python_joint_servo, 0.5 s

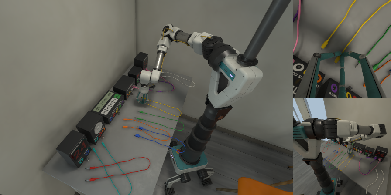R joints 67 73 -113 123 51 -59 -1, 381 -361 29, 4 -3 -100, 42 91 -1, 0, tips 0 -10 199, 2 3 200, -5 3 197. Torso joints 479. Base. Camera 576 498 1029, -18 -66 -73, -98 22 4
arm.servo_j([1.167, 1.274, -1.972, 2.146, 0.898, -1.027, -0.023])
arm.gripper.move(0.000)
arm.move_thumb(0.000, -0.010, 0.199)
arm.move_index(0.002, 0.003, 0.200)
arm.move_middle(-0.005, 0.003, 0.197)
torso.move(0.479)
base.move(0.000, 0.000, 0.000)

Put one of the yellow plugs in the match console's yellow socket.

arm.servo_j([1.296, 1.117, -1.923, 2.128, 1.042, -1.164, 0.057])
arm.gripper.move(0.031)
arm.move_thumb(0.000, 0.014, 0.189)
arm.move_index(-0.027, -0.015, 0.183)
arm.move_middle(0.017, -0.010, 0.185)
